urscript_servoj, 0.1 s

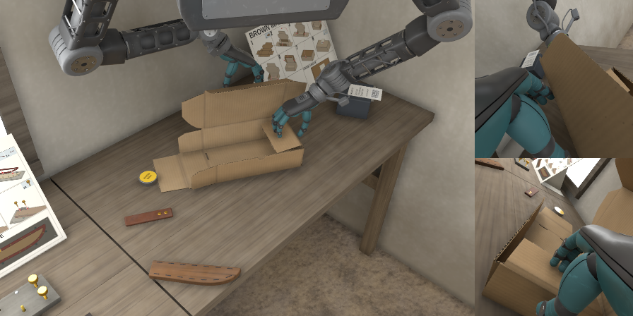R joints -5 52 -56 94 -79 33 78, 192 -175 82, -1 18 -98, -5 98 18, 54, tips 15 12 124, 21 82 125, 5 80 123, -12 82 121. L joints 18 31 -69 111 43 -54 -22, 269 -38 217, -4 -1 -100, -8 100 0, 93, tips 15 7 124, 21 -101 125, 4 -101 125, -12 -102 122. Torso joints 652. Base. Camera -913 240 966, 74 -17 -65, -21 -98 1
servoj([-0.0870, 0.9040, -0.9793, 1.6417, -1.3846, 0.5717, 1.3608]) # right
rq_move(112) # right
set_thumb([0.015, 0.012, 0.124]) # right
set_index([0.021, 0.082, 0.125]) # right
set_middle([0.005, 0.080, 0.123]) # right
set_ring([-0.012, 0.082, 0.121]) # right
servoj([0.3143, 0.5363, -1.1996, 1.9288, 0.7468, -0.9375, -0.3778]) # left
rq_move(7) # left
set_thumb([0.015, 0.007, 0.124]) # left
set_index([0.021, -0.101, 0.125]) # left
set_middle([0.004, -0.101, 0.125]) # left
set_ring([-0.012, -0.102, 0.122]) # left
set_torso([0.652])
set_base([0.000, 0.000, 0.0000])

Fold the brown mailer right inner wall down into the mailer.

servoj([-0.0549, 0.8963, -1.0307, 1.6399, -1.4980, 0.5346, 1.4734]) # right
rq_move(105) # right
set_middle([0.004, 0.086, 0.127]) # right
servoj([0.3148, 0.5396, -1.1989, 1.9339, 0.7483, -0.9405, -0.3770]) # left
rq_move(6) # left
set_index([0.022, -0.101, 0.125]) # left
set_torso([0.651])
set_base([0.000, 0.000, 0.0001])
